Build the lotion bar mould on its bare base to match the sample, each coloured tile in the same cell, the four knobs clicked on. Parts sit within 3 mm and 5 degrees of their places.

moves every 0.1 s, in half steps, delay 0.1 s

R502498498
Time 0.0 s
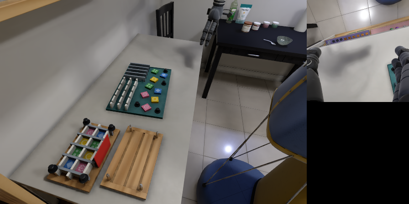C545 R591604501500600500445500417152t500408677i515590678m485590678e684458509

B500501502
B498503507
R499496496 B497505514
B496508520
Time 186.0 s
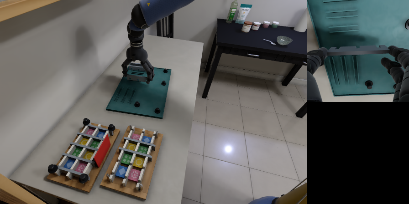C545 R483636438500600501595501469123t500424677i515573678m485565679e574492389

R513488398499502498500
R513488398499504498500
R513488398
R513486398498502501500
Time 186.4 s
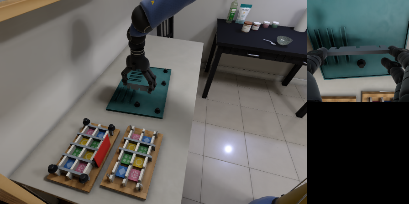C545 R486634415500600501594500467123t500424677i515573678m485565679e578483387

R513488398
R513486398499502498500
R514488400499502498500e494500496
R514488400
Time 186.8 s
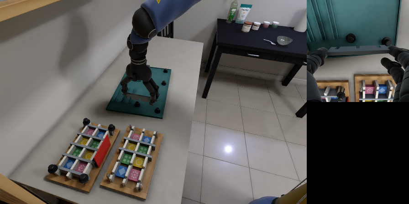C545 R488632392500600501594501465123t500424677i515573678m485565679e581477384

R514488400497502499500
R513488398
R513488398500502500500
R514488400
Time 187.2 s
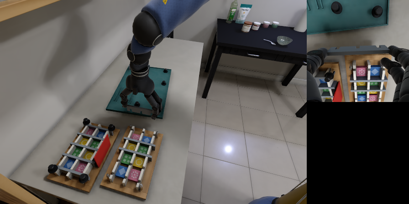C545 R491630370499600501593501464123t500424677i515573678m485565679e581475383

R513490412499502498500
R511492426
R508504452
R505514478
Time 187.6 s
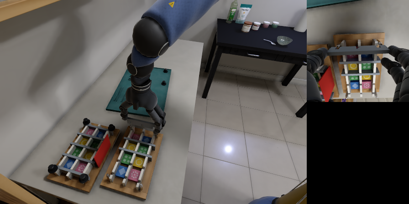C545 R493629352500600501593501463123t500424677i515573678m485565679e579475381

R503510492
hold
R503496501
hold
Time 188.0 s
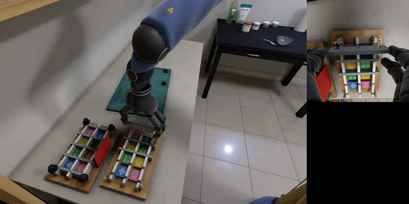C545 R493631350500600501593500463123t500424677i515573678m485565679e577476381

hold
hold
R503496501
R504496503
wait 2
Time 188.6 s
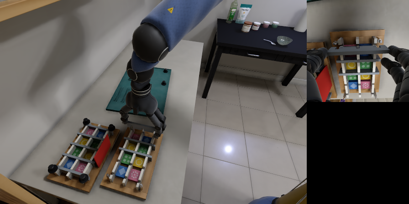C545 R493631350500600501593500463123t500424677i515573678m485565679e577476381

hold
R502502499499500503500
R502508499
R503510501
R501512502
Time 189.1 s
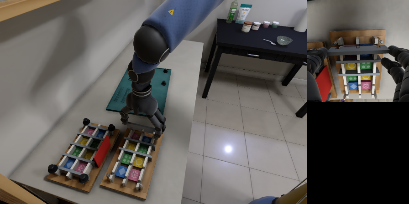C545 R493633350499600500593501463123t500424677i515573678m485565679e577477381

R502514499504502500500
R504514498508502498500
R503514496510500497500
R501512497510498497500
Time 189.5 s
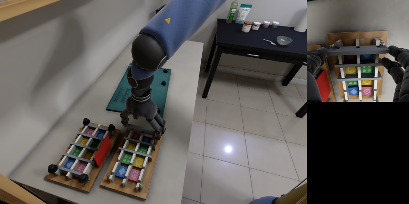C545 R493637350500600505593502462123t500424677i515573678m485565679e573480379

R502510499508500498500
R502504499
R503504501
R503502501
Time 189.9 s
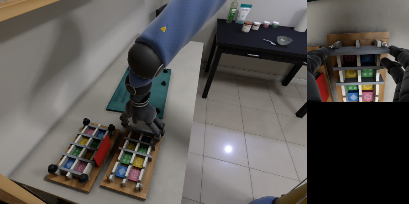C545 R493639350501600509593502462123t500424677i515573678m485565679e570481378

R503500501
hold
hold
hold
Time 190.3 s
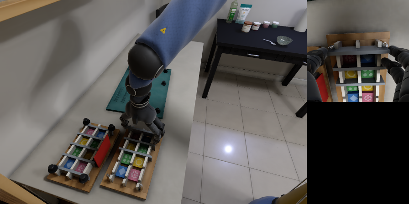C545 R493640350501600509593502462123t500424677i515573678m485565679e570481377

R503500501
R503502501
R502502499
R502500499498500501500
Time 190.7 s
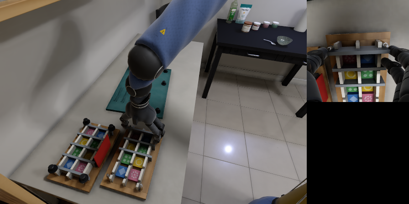C545 R492640350501600509593502463123t500424677i515573678m485565679e569482377

R504500500494500501500
R505502502492498502500
R504504503493498503500
R504504503493500503500
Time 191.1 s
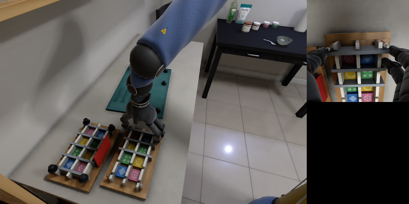C545 R493642350500600504593501463123t500424677i515573678m485565679e571483380

R503504501495500503500
R503502501
R502498499498500501500
hold
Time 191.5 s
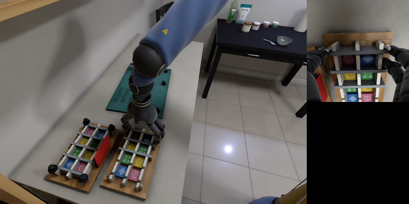C545 R493643350499600502593501463123t500424677i515573678m485565679e572483381

R503498501
hold
Rt500504500i500492501
Rt500501500i500497500
Rt500499500i500501500m500501500
Rt500498500i500502500m500503500
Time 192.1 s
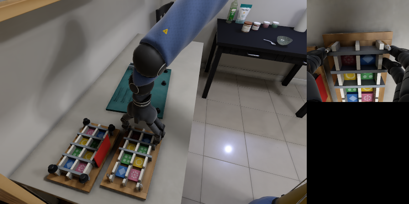C545 R493643350499600501593501463125t500422677i515575677m485565679e572483381

Rt500497500i500503500m500504500
Rt500496500i500504500m500505500
Rt500495500i500506500m500512499
Rt500497500m500512499
Rt500499500
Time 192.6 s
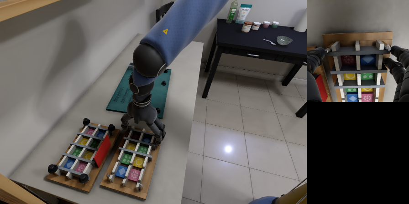C545 R493643350499600501593501463138t500417677i515580678m485574679e572483381

hold
Rt500501500i500499501
hold
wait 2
R502472504
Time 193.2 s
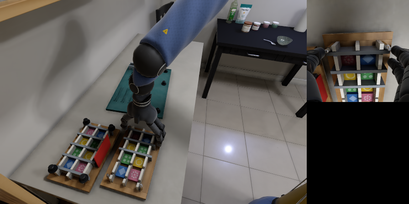C545 R493643350499600501593501463141t500418676i515581678m485580679e572483381

R501448511t500499500i500501500m500502500
R500444529
R498456552
R495476578499498498500
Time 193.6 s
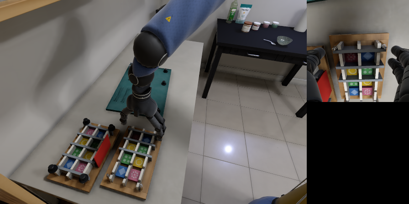C545 R492634355499600501593501463143t500417676i515582678m485582678e578476382

R493492596
R493500605500498500500
R491498606
R493498605501498502500
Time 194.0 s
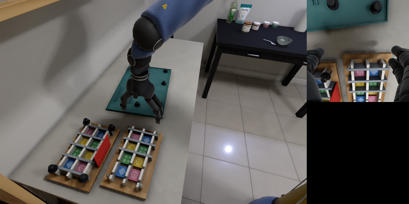C545 R491633373500600501593500464143t500417676i515582678m485582678e580476383

R492498604
R492498604500498500500
R493500605500498500500
R492502604501498502500
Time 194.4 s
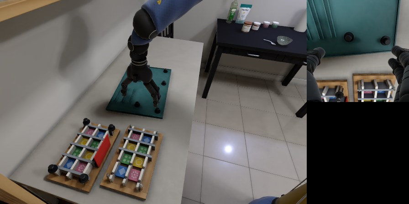C545 R489633397500600500594500466143t500417676i515582678m485582678e581478385

R492500604
R492498604501498502500
R495498605
R494500603503498501500
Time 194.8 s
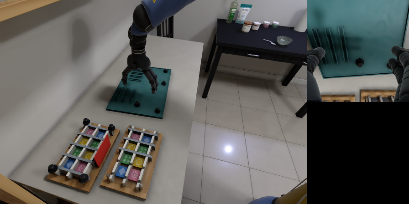C545 R486633420500600499595500467143t500417676i515582678m485582678e579483387

R492500604503498501500
R491500602503498501500
R491500602501498502500
R492500604501498502500
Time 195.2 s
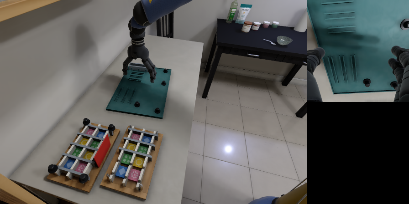C545 R484634447500600500595500469143t500417676i515582678m485582678e574494390

R492500604
R493500601503498501500
R492500595
R493500574
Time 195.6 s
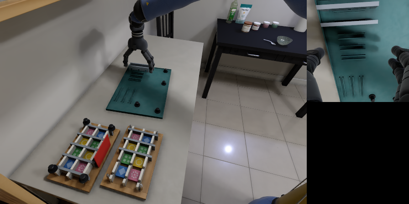C545 R482635470500600499596499471143t500417676i515582678m485582678e569511393

R497498548503498501500
R500496522
hold
hold
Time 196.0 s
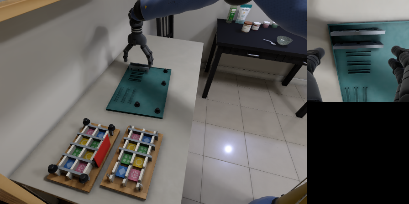C545 R481635480500600500596500472143t500417676i515582678m485582678e567518394

hold
R505512497500502500500
R505526496
R505532496
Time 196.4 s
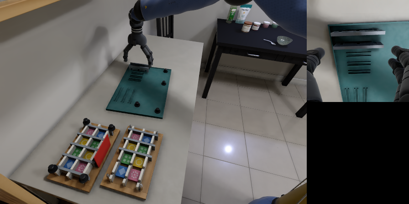C545 R481636480500600500596500471143t500417676i515582678m485582678e567518394

R504528498
R504522498
R505518496
R505510496
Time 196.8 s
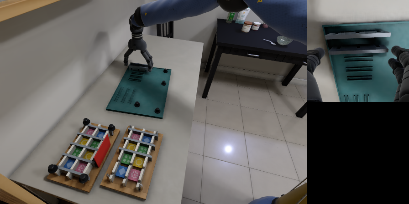C545 R481644480500600500596500471143t500417676i515582678m485582678e566524395

hold
hold
Rt500505500i500496500m500497500
Rt500513500i500488500m500489500
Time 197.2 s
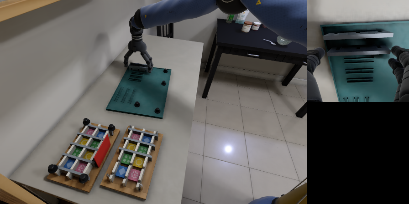C545 R481645480500600500596500471143t500417676i515582678m485582678e566524395

R505498497m500489500
Rt500503501i500501500m500501500
Rt500498501i500499501m500504500
Rt500501502i500495502m500501501
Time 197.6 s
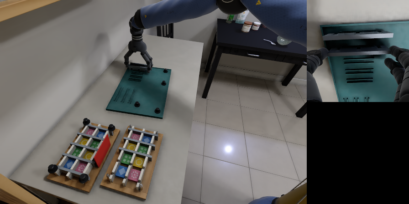C545 R481645480500600500596500471130t500424677i515577678m485576679e566524395

Rt500503501i500495501m500497501
Rt500507501i500494501m500494501
hold
Rm500497500
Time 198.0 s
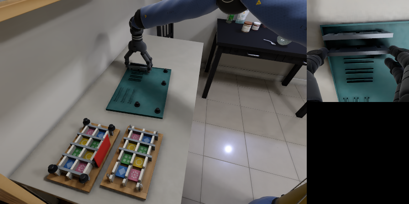C545 R481645480500600500596500471126t500425678i515575679m485572680e566524395

Ri500493501
Rm500499500
Ri500492501
R506496495m500499500
R507496492
hold
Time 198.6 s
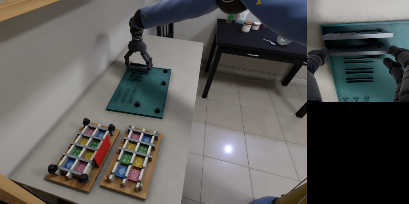C545 R481645479500600500596500471125t500425678i515575678m485570680e566523395

R505496497t500507501i500492501m500499500
hold
hold
R505476491
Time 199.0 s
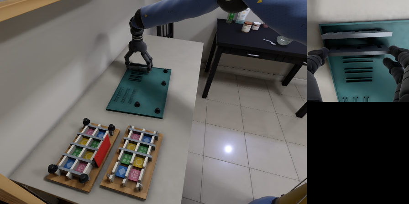C545 R482645479500600500596500471124t500426678i515575678m485569680e566523395

R506458480
R507458454501502502500
R506472429
R504482407
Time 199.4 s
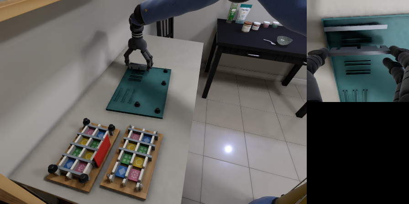C545 R482639474500600501596501471124t500426678i515576678m485569680e568513394

R503486394497502499500e505460487
R502486388e507464488
R503486390e504466485
R503486390499502498500t500506500i500490501e501470484
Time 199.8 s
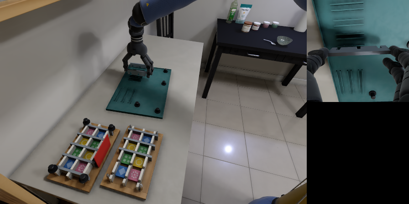C545 R482636452499600501595501469124t500426678i515576678m485569680e573497391

R503486390
R503488390
R503488390498502501500
R504486392
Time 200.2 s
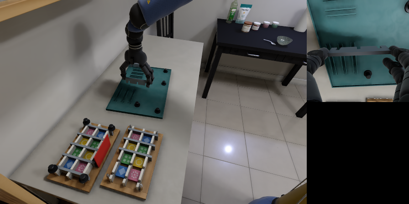C545 R482634424499600501595501468124t500426677i515575678m485569680e577485387

R504486392
R502486393499502498500
R504488392
R503488390
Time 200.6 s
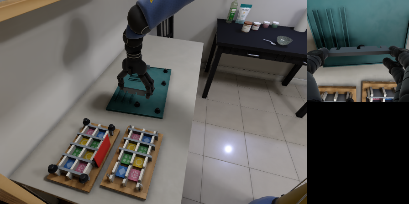C545 R482632403499600501594501467124t500426677i515575678m485569680e578480384

R503486390
R504486394497502499500
R505488391
R504488392500502500500
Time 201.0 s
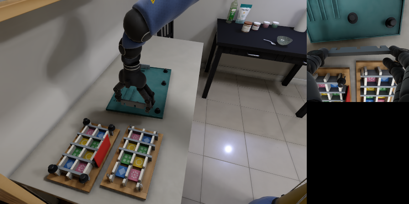C545 R483629376499600501594501466124t500426677i515575678m485569680e577477381

R503486390
R504486392
R506488393497502499500
R505488391
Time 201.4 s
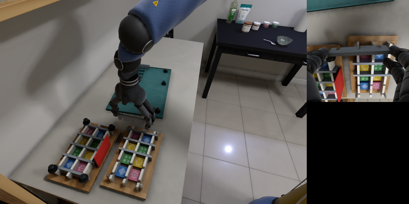C545 R483627355499600502594502465124t500426677i515575678m485569680e574477378

R504486394500502500500
R504486394
R503490396
R505504413
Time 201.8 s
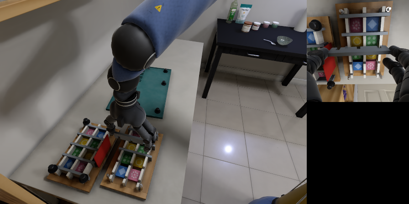C545 R483625330499600502593502463124t500426677i515575678m485569680e568479373

R505520436
R503532465498502501500
R502536486
R503522496
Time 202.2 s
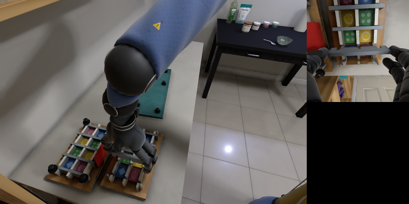C545 R483630316499600502593502463124t500426677i515575678m485569680e561485370

R504504498
hold
hold
hold
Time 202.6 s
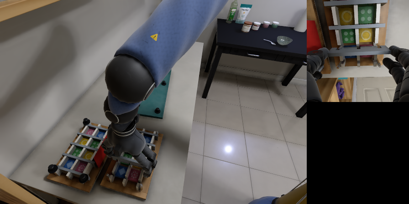C545 R483633315499600501593502463124t500426677i515575678m485569680e560487370

hold
R502498504
hold
hold
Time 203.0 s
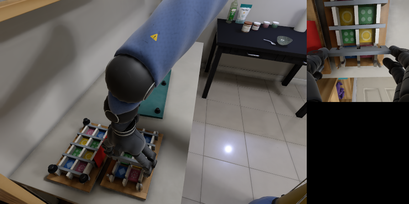C545 R483633315499600501593502463124t500426677i515575678m485569680e560487370

R503496501
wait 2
R502502504497500499500
R500508504495500498500
R502512504494500501500
R503512501495500503500
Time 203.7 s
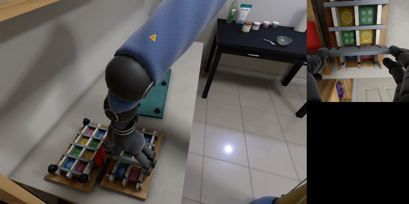C545 R483635316500600499593500463124t500426677i515575678m485569680e561489372

R503510501496500502500
R503510501496500502500
R503508501496500502500
R503506501
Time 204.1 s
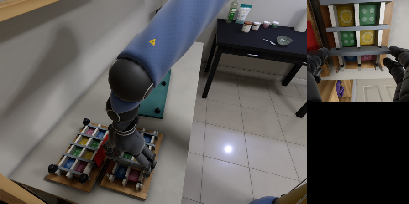C545 R483638316498600496593500463124t500426677i515575678m485569680e561490373

R503504501
R503502501
hold
hold
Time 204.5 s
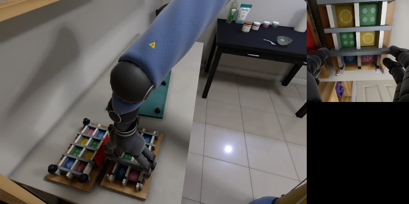C545 R483640316498600495593500463124t500426677i515575678m485569680e561491374

R503500501
R503504501
R502504499
hold
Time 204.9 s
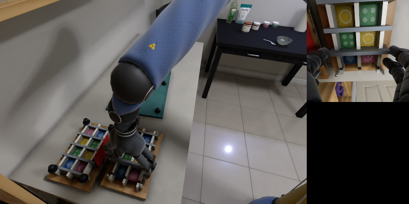C545 R483640316498600495593500463124t500426677i515575678m485569680e560492374

R504500498504500498500
R504502498508500498500
R502506499508500498500
R502506499506500499500
